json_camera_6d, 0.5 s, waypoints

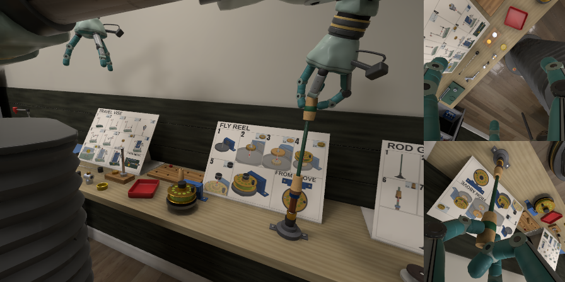R 232 -85 450, -11 77 63, -98 -18 5, 26, tips 0 -24 135, -18 -10 95, -14 10 148. L -419 -273 671, -5 97 24, 76 20 -62, 142, tips 0 82 147, 71 -41 147, -71 -41 147. Base. Camera 378, 5 -97 -24
{"right": {"position": [0.232, -0.085, 0.450], "rotation": [-0.152, 0.617, -0.772, -0.982, -0.181, 0.050], "gripper": 0.026, "thumb": [0.000, -0.024, 0.135], "index": [-0.018, -0.010, 0.095], "middle": [-0.014, 0.010, 0.148]}, "left": {"position": [-0.419, -0.273, 0.671], "rotation": [0.646, -0.149, 0.749, 0.762, 0.196, -0.618], "gripper": 0.142, "thumb": [0.000, 0.082, 0.147], "index": [0.071, -0.041, 0.147], "middle": [-0.071, -0.041, 0.147]}, "base": [0.000, 0.000, 0.000]}

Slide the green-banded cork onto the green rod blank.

{"right": {"position": [0.227, -0.014, 0.468], "rotation": [-0.153, 0.617, -0.772, -0.982, -0.181, 0.050], "gripper": 0.023, "thumb": [0.000, -0.022, 0.136], "index": [-0.018, -0.011, 0.095], "middle": [-0.012, 0.007, 0.147]}, "left": {"position": [-0.420, -0.273, 0.671], "rotation": [0.646, -0.149, 0.749, 0.762, 0.194, -0.618], "gripper": 0.142, "thumb": [0.000, 0.082, 0.147], "index": [0.071, -0.041, 0.147], "middle": [-0.071, -0.041, 0.147]}, "base": [0.000, 0.000, 0.000]}
